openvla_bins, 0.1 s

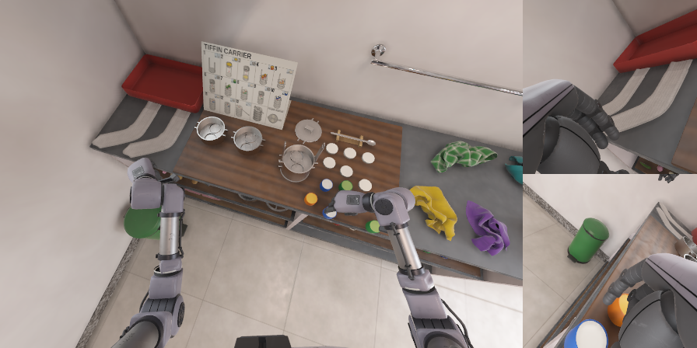R 288 143 758, 0 36 93, -98 -18 7, 40, tips 15 9 124, 24 84 126, 5 43 75, -11 41 66, -27 38 60. L -389 -5 733, -16 16 97, 57 82 -5, 32, tips 15 -23 124, 23 -71 125, 5 -70 125, -13 -70 122, -33 -71 109. Base. Camera 856, 0 -36 -93

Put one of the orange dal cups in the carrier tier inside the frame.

128 128 128 128 128 128 107 128 128 128 128 128 128 128 128 128 128 128 128 128 128 128 128 128 128 128 128 128 86 128 128 128 128 128 128 128 128 128 128 128 128 128 128 128 134 131 135
